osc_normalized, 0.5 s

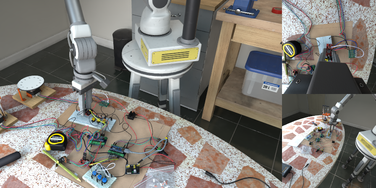R 356 300 36, 12 0 -99, -72 -69 -9, 19. Camera 313 984 625, -18 -77 -62, -97 22 1

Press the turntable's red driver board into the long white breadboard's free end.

[0.052, 0.024, -0.050, -0.231, 0.313, -0.024, 0.77]
